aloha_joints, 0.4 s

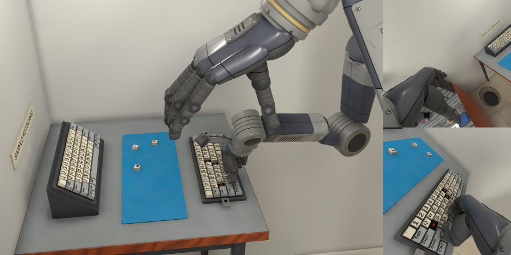R joints -5 7 -17 96 -32 -109 96, 391 -201 16, -1 7 -100, 12 -99 -7, 11, tips 17 29 107, 18 65 107, 6 44 74, -10 40 66, -21 39 60. L joints 53 94 -36 99 75 -115 35, 454 274 474, 0 0 -100, -100 0 0, 96, tips 15 12 123, 21 -106 124, 4 -106 125, -13 -107 122, -28 -104 102. Torso joints 675. Base. Camera 498 743 750, -1 -85 -52, -100 1 0
[0.933, 1.642, -0.631, 1.726, 1.306, -2.005, 0.608, 1.00, 0.015, 0.012, 0.123, 0.021, -0.106, 0.124, 0.004, -0.106, 0.125, -0.013, -0.107, 0.122, -0.028, -0.104, 0.102, -0.093, 0.116, -0.288, 1.683, -0.558, -1.900, 1.668, 0.11, 0.017, 0.029, 0.107, 0.018, 0.065, 0.107, 0.006, 0.044, 0.074, -0.010, 0.040, 0.066, -0.021, 0.039, 0.060, 0.675, 0.000, 0.000, 0.000]

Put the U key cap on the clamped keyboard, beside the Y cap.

[0.933, 1.644, -0.630, 1.727, 1.308, -2.007, 0.609, 1.00, 0.015, 0.012, 0.123, 0.021, -0.106, 0.124, 0.004, -0.106, 0.125, -0.013, -0.107, 0.122, -0.028, -0.104, 0.102, -0.056, 0.165, -0.287, 1.675, -0.619, -1.838, 1.490, 0.12, 0.018, 0.028, 0.107, 0.017, 0.065, 0.109, 0.006, 0.044, 0.074, -0.010, 0.040, 0.066, -0.021, 0.039, 0.060, 0.675, 0.000, 0.000, 0.000]
